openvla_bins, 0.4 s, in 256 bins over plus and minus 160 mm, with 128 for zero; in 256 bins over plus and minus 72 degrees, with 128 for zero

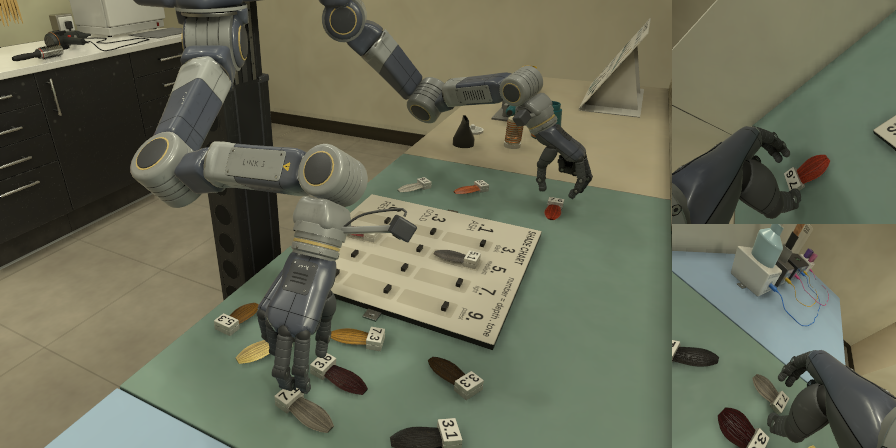R -32 175 641, 3 88 48, -42 45 -79, 46, tips 15 17 124, 24 77 125, 6 77 126, -10 40 66, -21 39 59. L 486 -78 1121, 1 88 47, -87 -22 44, 46, tips 15 -17 124, 24 -77 125, 7 -78 125, -10 -40 66, -21 -40 59. Base. Camera 524, -2 -88 -48

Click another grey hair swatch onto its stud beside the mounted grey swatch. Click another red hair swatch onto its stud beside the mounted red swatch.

108 145 136 128 149 139 121 128 128 128 128 128 128 128 128 128 128 128 128 128 128 128 131 131 136 128 125 127 123 128 128 128 128 128 128 128 128 128 128 128 128 128 128 128 128 128 128
